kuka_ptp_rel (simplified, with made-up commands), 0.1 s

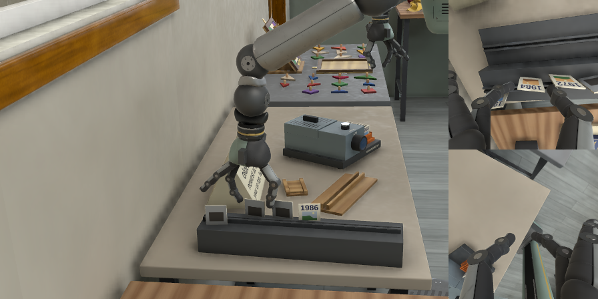R joints 104 84 -121 126 -75 -9 -94, 350 -410 192, 0 0 -100, -72 -70 0, 27, tips 0 -23 145, 23 99 132, 0 21 147, -23 103 129. L joints 87 82 -117 77 -56 6 88, 405 647 112, 7 0 -100, -100 -2 -7, 56, tips 0 51 145, 23 -103 128, 0 -23 147, -23 -103 128. Torso joints 844. Base. Camera -138 1845 702, 42 -84 -34, -90 -43 -6

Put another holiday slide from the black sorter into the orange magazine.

R: GRIP(27.1)
L: GRIP(49.0)
L: SET_thumb({thumb_x 0.0, thumb_y -5.6, thumb_z 0.4})
L: SET_middle({middle_x 0.0, middle_y 4.5, middle_z 0.8})
